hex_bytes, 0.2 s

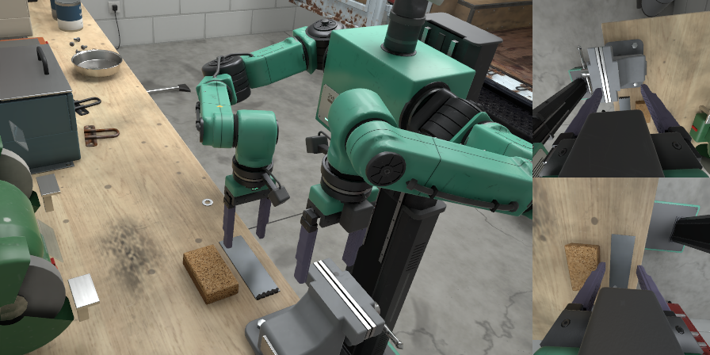R 26 640 697, 0 100 0, 87 0 49, 58. L 137 500 499, 0 100 0, -87 0 -49, 72. Camera 696, 6 58 81, 99 -10 0

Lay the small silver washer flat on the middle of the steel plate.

A1D80A7BD80080080047A7FB802801800800800195
